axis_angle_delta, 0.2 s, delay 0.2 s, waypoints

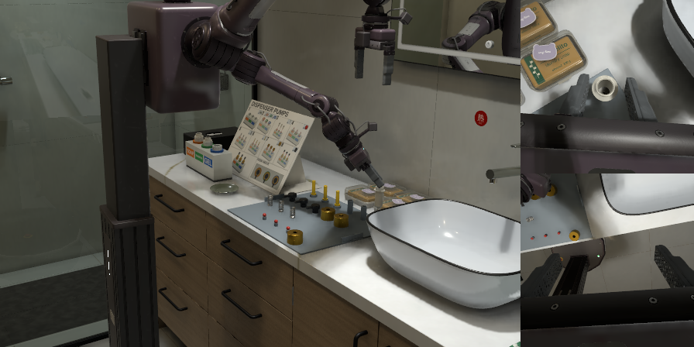R 460 -321 498, 0 0 -100, 0 -100 0, 110. L 621 -156 153, 55 -32 -77, -50 -86 0, 42. Base. Camera -518 -1685 746, 42 86 -29, 90 -44 0

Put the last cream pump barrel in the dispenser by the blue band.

right position: 0.0 0.2 0.0; rotation: -0.81 -0.56 0.18 0.1
left position: 0.0 0.0 -1.3; rotation: 0.65 -0.25 0.71 0.6; gripper: 1.9
base: 0.0 0.0 0.0
